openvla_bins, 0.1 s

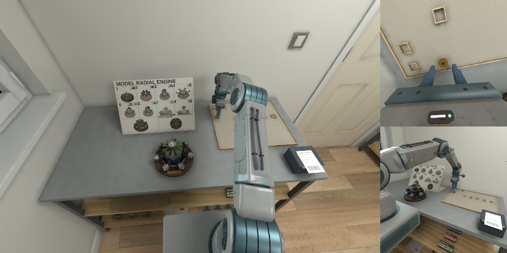R 169 -89 1033, 1 67 74, -5 74 -67, 42. Base. Head -5 48. Camera 767, 0 -67 -74

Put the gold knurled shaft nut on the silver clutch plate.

128 128 128 128 128 128 98 128 128 128 128 128
